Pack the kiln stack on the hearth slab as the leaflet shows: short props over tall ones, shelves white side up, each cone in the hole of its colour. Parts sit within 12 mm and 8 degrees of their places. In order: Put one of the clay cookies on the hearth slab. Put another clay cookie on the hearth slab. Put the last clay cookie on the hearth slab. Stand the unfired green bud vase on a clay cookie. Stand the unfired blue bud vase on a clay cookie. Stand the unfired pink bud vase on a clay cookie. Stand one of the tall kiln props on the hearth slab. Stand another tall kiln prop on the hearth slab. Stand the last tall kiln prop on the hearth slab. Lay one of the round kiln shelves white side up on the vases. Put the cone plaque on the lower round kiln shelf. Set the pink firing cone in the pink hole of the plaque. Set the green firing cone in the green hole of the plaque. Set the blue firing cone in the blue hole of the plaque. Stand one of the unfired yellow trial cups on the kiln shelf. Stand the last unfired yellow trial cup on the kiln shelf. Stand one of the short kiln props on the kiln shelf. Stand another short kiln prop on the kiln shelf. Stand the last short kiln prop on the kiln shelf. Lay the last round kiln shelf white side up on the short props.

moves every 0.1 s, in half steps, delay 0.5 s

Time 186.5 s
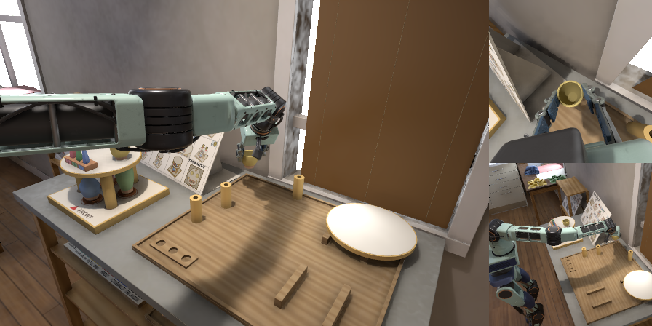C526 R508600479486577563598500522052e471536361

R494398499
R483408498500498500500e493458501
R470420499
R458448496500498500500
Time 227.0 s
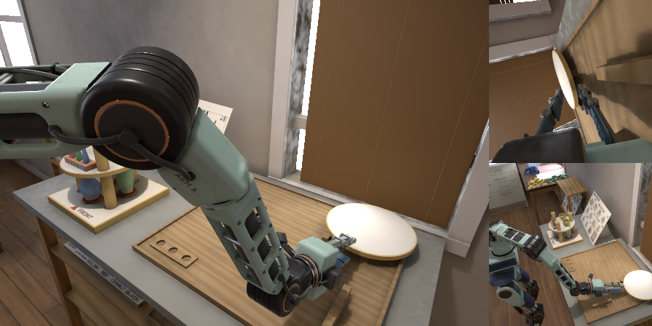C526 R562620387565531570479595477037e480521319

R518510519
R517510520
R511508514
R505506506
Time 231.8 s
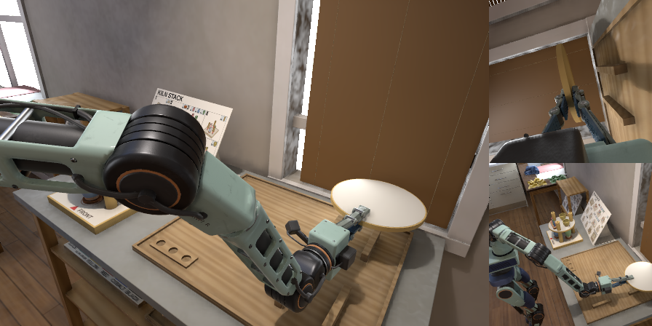C526 R572603399568496573503600503012e480534322

R417464525506478495500
R408474527506474498500
R404480528506472498500
R404482528506474495500
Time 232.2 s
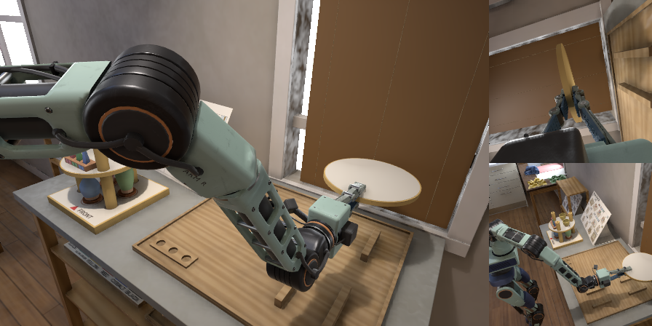C526 R566587400560496580503600503012e479519319

R402484529506472498500
R404482528506470498500
R404482528506470498500
R402484529506470498500
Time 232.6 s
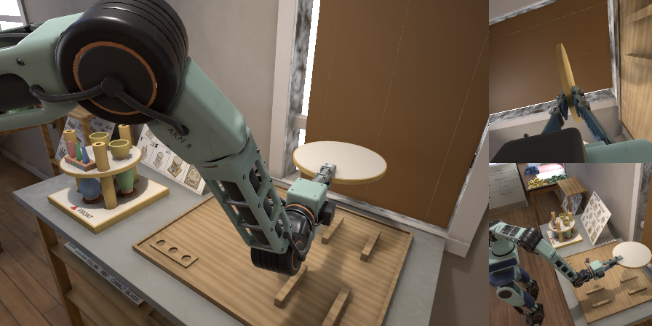C526 R548580405545496589502600504012e477508318

R399482529506468498500
R401482528507470499500
R401482528507470499500
R402484529506468501500
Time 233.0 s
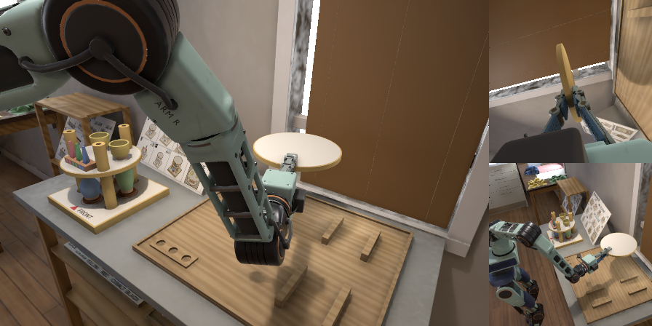C526 R527576411525496597502600504012e476502319

R402484526506468501500
R402482526506470501500
R401482525507470502500
R404482525507470502500
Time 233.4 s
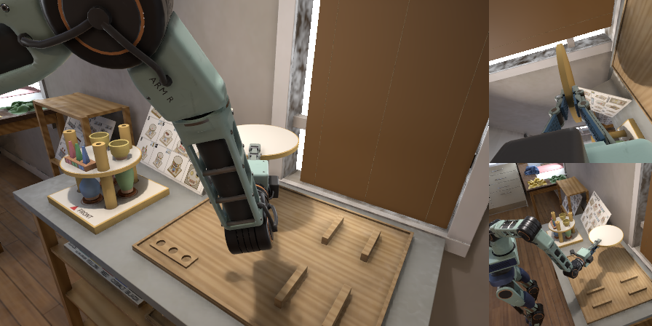C526 R506573417502496600502600504012e474498323

R407482525506472501500
R404482525506472501500
R401482525505472503500e494500531
R407482525505474503500e495502528
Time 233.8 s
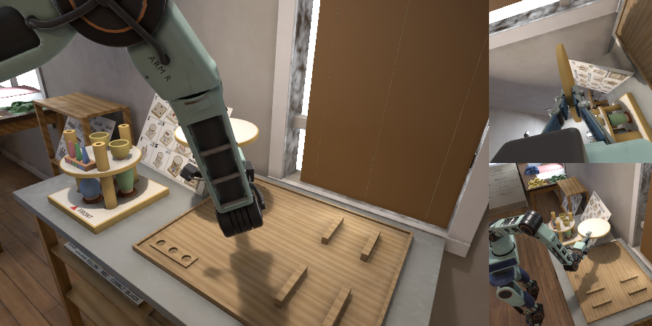C526 R485571423477497597501600504012e472494329

R407482525505476503500e493500532
R407482523505476503500e491500536
R405482524505476503500e491502536
R405482524505478503500
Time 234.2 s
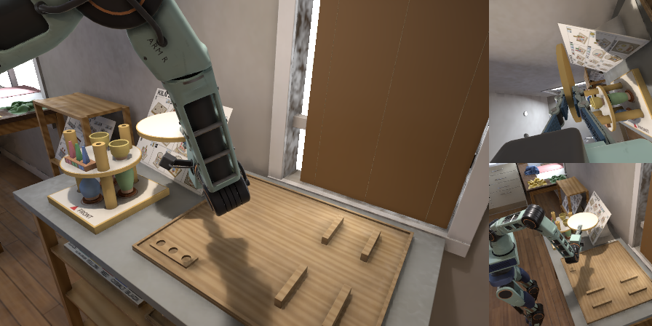C526 R463568429456497590501600503012e470491337

R407486523505482503500
R407492523504482505500
R423508520504486505500
R442524514504490505500
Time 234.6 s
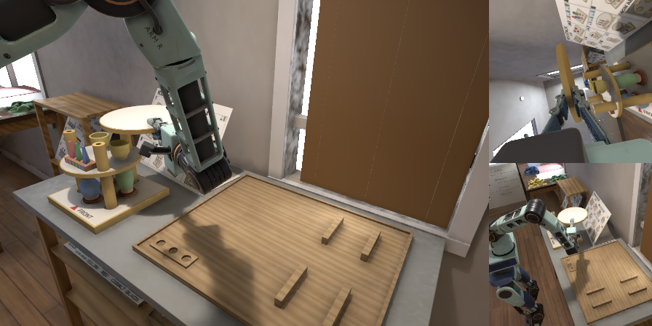C526 R443565435439497579500600503012e467488344

R467534507
R487530503
R497518500
R500506497
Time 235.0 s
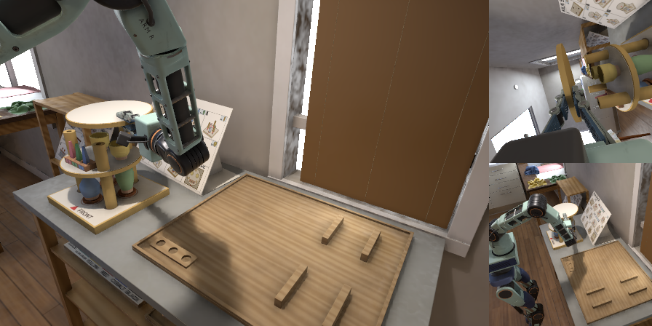C526 R422563440428498569500600503012e463486353

hold
R500496500505500506500
R500494500505498509500
hold
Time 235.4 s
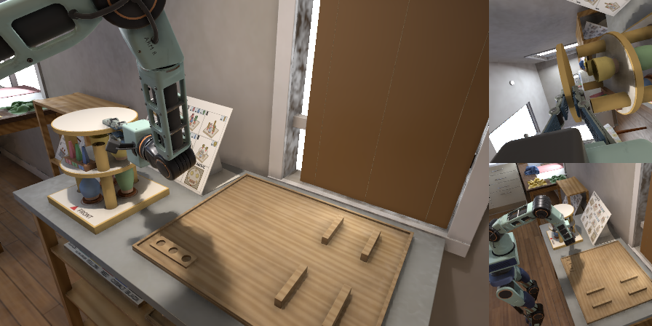C526 R413570443425498566499600503012e464492359

R499496498505500506500
R499496498505502506500
hold
hold
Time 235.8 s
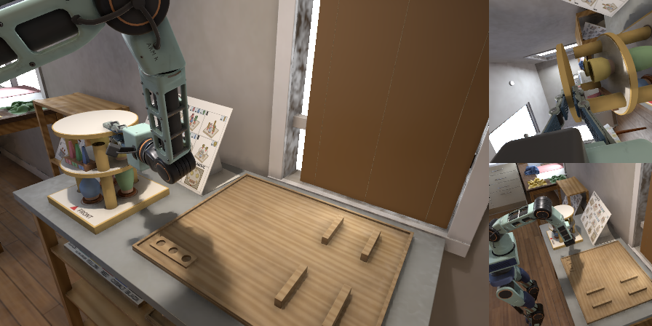C526 R413571443425497566499600503012e464494359

R497500497502500506500
R496506495501502504500
R498512494
R500514497
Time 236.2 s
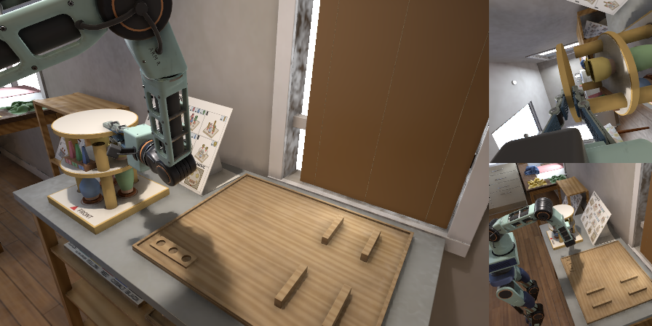C526 R413571443425495566497600504012e465495359

R499516498504500505500
R499512498
R499508498
R500504500e507512496
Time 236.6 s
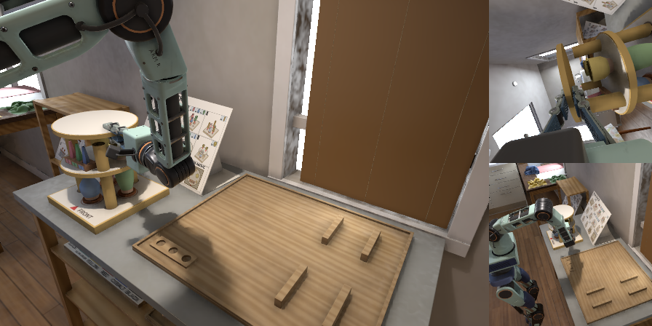C526 R413572442425496566496600502012e465495359

Re505506493
hold
R499498498
hold
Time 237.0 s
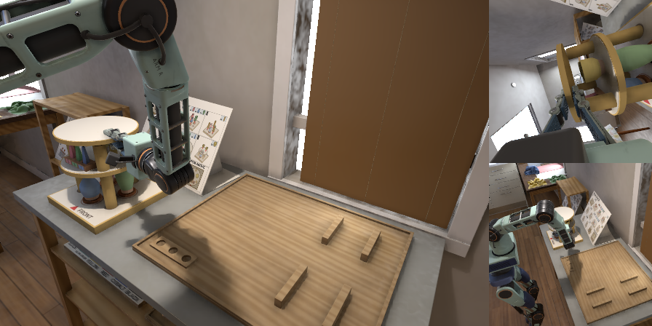C526 R413576442426496567497600502012e466499360

R499500498500500500514
hold
hold
hold
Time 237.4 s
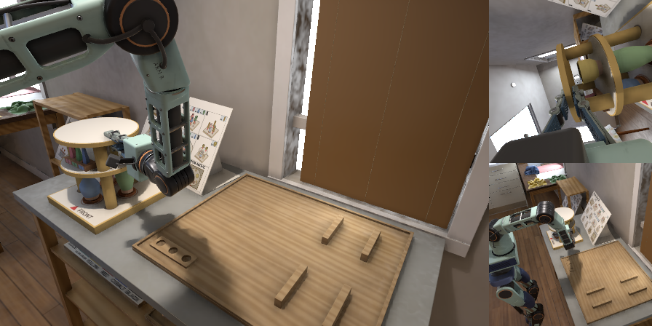C526 R413577442426496567497600502012e466500360

R504502499
R512502490
R525502477
R540500464
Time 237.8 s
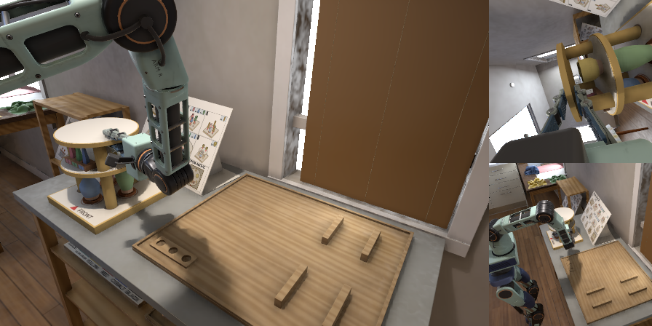C526 R412577442426497567497600502025e466499360

R551498455
R557494450e514492460
R559488449
R556478448
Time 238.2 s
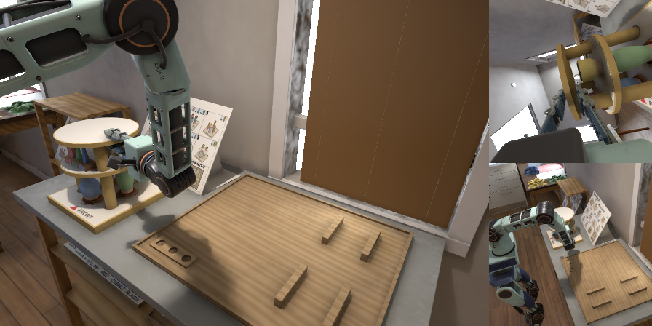C526 R414577440426496567497600502026e467500359

R553470451
R545472460
R534480472
R520488483
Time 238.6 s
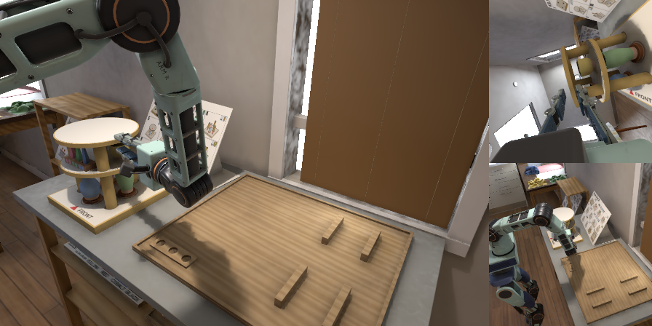C526 R426576430426496567497600502026e469498353

R508496494
R502498499
hold
hold
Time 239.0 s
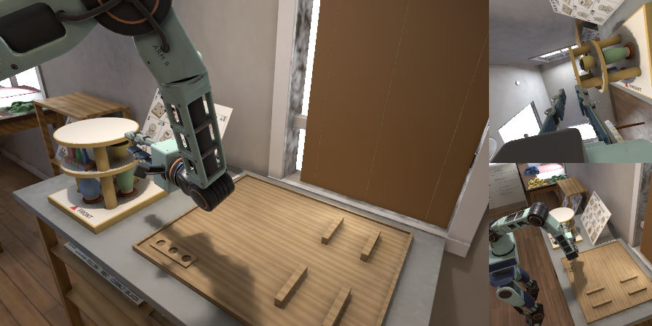C526 R437571420426497567497600502026e469493345

hold
hold
R501502502
hold
R500502500
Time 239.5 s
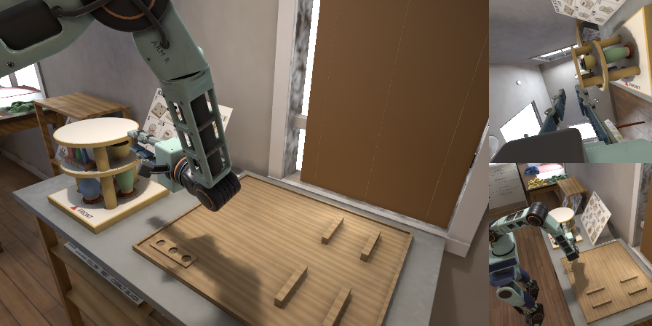C526 R438570419426496567497600502026e469492344

hold
hold
hold
hold
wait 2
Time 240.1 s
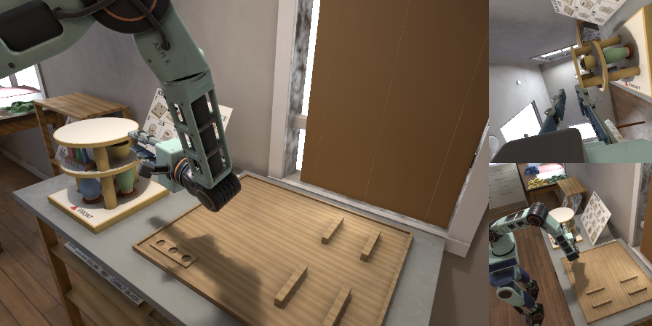C526 R439570419425496567497600502026e469493344

hold
hold
hold
hold
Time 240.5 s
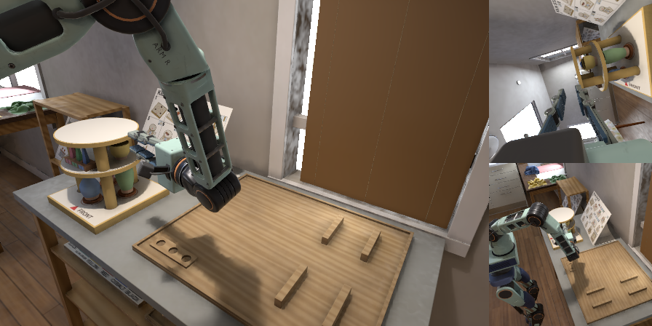C526 R439570419426496567497600502026e469493344

hold
hold
hold
hold
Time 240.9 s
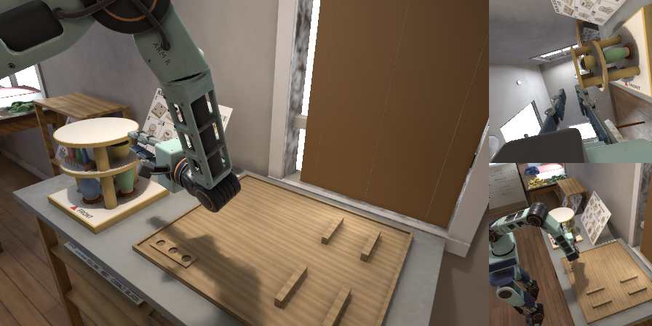C526 R439570419426496567497600502026e469493344

done
